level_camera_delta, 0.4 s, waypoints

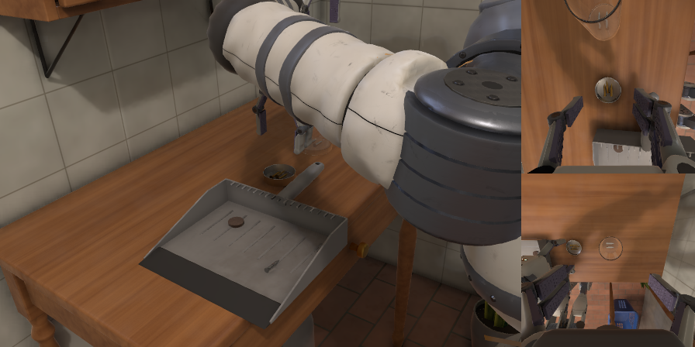R 95 221 975, 0 100 0, 60 0 80, 120. L 16 381 854, -4 99 15, 80 12 -59, 80. Camera 479, -3 47 88, 100 6 0

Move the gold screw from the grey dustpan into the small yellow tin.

R500500500 L518474488499500500500
